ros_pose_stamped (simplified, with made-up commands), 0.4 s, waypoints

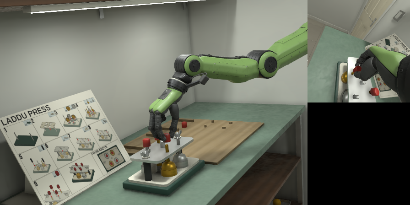R 780 -90 155, 1 0 -100, 99 12 1, 15, tips 14 32 124, 23 62 125, 6 63 125, -10 43 55. Base. Camera 1257 1056 521, -35 -91 -21, -92 38 -10
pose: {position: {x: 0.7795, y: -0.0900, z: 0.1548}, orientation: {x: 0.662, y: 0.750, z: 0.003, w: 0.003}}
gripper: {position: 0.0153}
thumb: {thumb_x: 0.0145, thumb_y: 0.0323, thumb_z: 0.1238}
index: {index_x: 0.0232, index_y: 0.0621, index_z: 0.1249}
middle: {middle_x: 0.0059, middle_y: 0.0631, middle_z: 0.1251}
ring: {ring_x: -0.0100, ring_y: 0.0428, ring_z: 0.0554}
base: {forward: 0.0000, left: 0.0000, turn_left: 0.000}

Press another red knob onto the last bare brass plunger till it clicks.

pose: {position: {x: 0.7797, y: -0.0903, z: 0.1445}, orientation: {x: 0.662, y: 0.750, z: 0.008, w: 0.007}}
gripper: {position: 0.0003}
thumb: {thumb_x: 0.0171, thumb_y: 0.0576, thumb_z: 0.1138}
index: {index_x: 0.0213, index_y: 0.0472, index_z: 0.1191}
middle: {middle_x: 0.0053, middle_y: 0.0496, middle_z: 0.1189}
ring: {ring_x: -0.0099, ring_y: 0.0428, ring_z: 0.0553}
